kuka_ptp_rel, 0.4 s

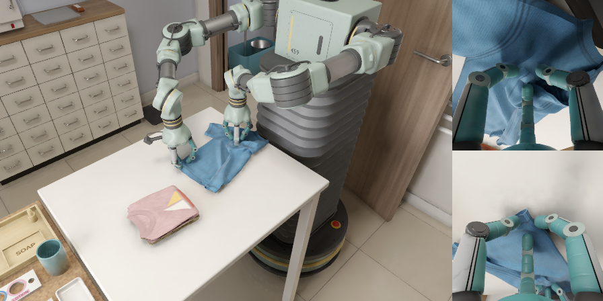R joints 82 23 -100 75 -113 85 -8, 564 -109 857, -4 11 -99, -82 -57 -3, 24, tips 0 -20 146, 17 10 147, -17 10 146. L joints 90 -1 -112 108 106 -82 118, 350 -69 865, 0 0 -100, -96 27 0, 28, tips 0 22 147, 19 -11 147, -19 -11 147. Torso joints 393. Base. Camera 1035 640 1642, -51 -57 -65, -74 67 0

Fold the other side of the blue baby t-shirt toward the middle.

R: GRIP(26.7)
L: PTP_REL {A1 -0.18, A2 -0.21, A3 -0.02, A4 -0.41, A5 -0.03, A6 0.02, A7 -0.17}
L: GRIP(13.6)
L: SET_thumb({thumb_x 0.0, thumb_y -8.1, thumb_z 0.3})
L: SET_index({index_x -6.9, index_y 4.2, index_z 0.2})
L: SET_middle({middle_x 6.7, middle_y 3.9, middle_z 0.1})
